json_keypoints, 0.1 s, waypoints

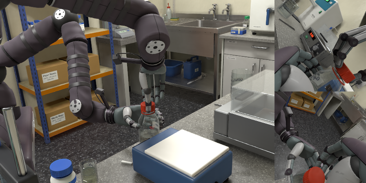R 540 -259 132, -1 1 -100, 33 95 1, 33, tips 16 15 140, 22 64 141, 3 62 141, -12 55 136, -27 58 121. L 537 -256 70, 15 -99 0, -99 -15 0, 56, tips 15 -6 140, 21 -77 140, 4 -77 140, -13 -77 136, -27 -76 121. Camera 271 -1021 470, 28 90 -34, 95 -32 -7
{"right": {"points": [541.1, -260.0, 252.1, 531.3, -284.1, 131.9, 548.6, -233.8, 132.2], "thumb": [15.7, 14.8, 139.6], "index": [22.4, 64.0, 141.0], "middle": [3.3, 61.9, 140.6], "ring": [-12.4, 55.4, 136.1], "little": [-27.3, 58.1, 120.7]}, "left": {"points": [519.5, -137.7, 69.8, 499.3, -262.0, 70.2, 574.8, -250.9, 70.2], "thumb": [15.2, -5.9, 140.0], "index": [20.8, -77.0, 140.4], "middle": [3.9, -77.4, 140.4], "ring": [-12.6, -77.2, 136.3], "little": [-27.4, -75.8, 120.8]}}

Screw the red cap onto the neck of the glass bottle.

{"right": {"points": [539.2, -259.2, 249.4, 526.9, -275.8, 129.4, 552.1, -243.6, 129.3], "thumb": [15.7, 13.9, 139.6], "index": [21.8, 64.5, 141.0], "middle": [3.2, 63.0, 140.6], "ring": [-12.5, 55.2, 136.1], "little": [-27.3, 58.9, 120.7]}, "left": {"points": [519.0, -138.0, 70.7, 507.0, -261.3, 69.9, 567.5, -252.0, 70.0], "thumb": [17.3, -46.9, 131.0], "index": [19.8, -52.1, 134.4], "middle": [3.9, -62.5, 136.5], "ring": [-12.2, -71.5, 135.2], "little": [-27.3, -71.7, 120.8]}}
